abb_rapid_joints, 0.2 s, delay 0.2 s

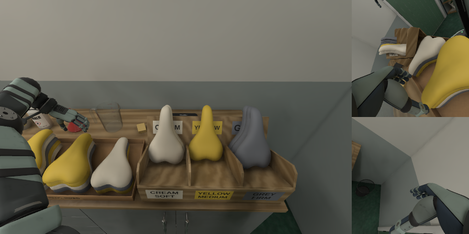R joints 167 -11 -57 96 -43 -39 15, 450 -418 1337, 0 0 -100, 91 -42 0, 81, tips 13 -10 103, 18 89 104, 3 90 105, -11 90 102. L joints 133 61 0 41 39 -87 -157, 403 598 1073, 8 4 -100, -37 93 1, 71, tips 13 2 104, 17 -81 105, 3 -81 105, -11 -82 102. Torso joints 806. Base. Head 23 41. Camera 136 26 1548, 69 30 -66, 39 -92 -1
T_ROB_R: MoveAbsJ [167.0,-10.9,-56.7,95.9,-42.8,-39.0,15.3], vmax, fine, tool0;
T_ROB_R: g_MoveTo 80.6;
T_ROB_R: Set_thumb [12.5,-10.3,103.3];
T_ROB_R: Set_index [17.7,89.0,104.3];
T_ROB_R: Set_middle [3.3,89.6,105.3];
T_ROB_R: Set_ring [-10.5,89.9,102.2];
T_ROB_L: MoveAbsJ [133.1,60.5,0.0,41.0,38.9,-87.1,-156.6], vmax, fine, tool0;
T_ROB_L: g_MoveTo 70.9;
T_ROB_L: Set_thumb [13.0,2.5,104.1];
T_ROB_L: Set_index [17.3,-80.9,105.1];
T_ROB_L: Set_middle [3.4,-81.0,105.2];
T_ROB_L: Set_ring [-11.0,-81.6,101.9];
Set_torso [806.4];
Set_base [0.0,0.0,0.0];
Set_head [22.9,41.0];

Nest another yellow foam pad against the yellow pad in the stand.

T_ROB_R: MoveAbsJ [167.0,-10.7,-56.8,95.8,-42.8,-39.0,15.2], vmax, fine, tool0;
T_ROB_L: MoveAbsJ [133.4,60.6,-0.1,41.4,39.2,-87.1,-156.6], vmax, fine, tool0;
T_ROB_L: g_MoveTo 70.6;
T_ROB_L: Set_index [17.2,-81.1,105.0];
T_ROB_L: Set_middle [3.4,-81.2,105.2];
T_ROB_L: Set_ring [-11.0,-81.7,101.9];
Set_base [-41.8,77.1,0.0];
